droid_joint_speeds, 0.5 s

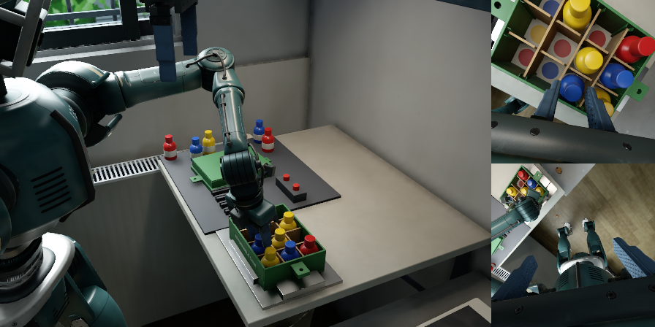R joints 158 6 -118 67 -23 107 -127, 351 -25 1410, 0 0 -100, 0 -100 0, 110. L joints 99 33 -115 109 77 -78 -52, 449 160 953, 18 21 -96, 76 -65 0, 36. Torso joints 455. Base. Camera 529 -637 1597, -12 86 -49, 99 13 -1

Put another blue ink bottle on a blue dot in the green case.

[0.00, 0.00, 0.00, 0.00, 0.00, 0.00, 0.00, 0.00, 0.19, 0.54, 0.03, 0.40, 0.08, -0.09, -0.20, 0.68, 0.000, 0.000, 0.000, 0.000]
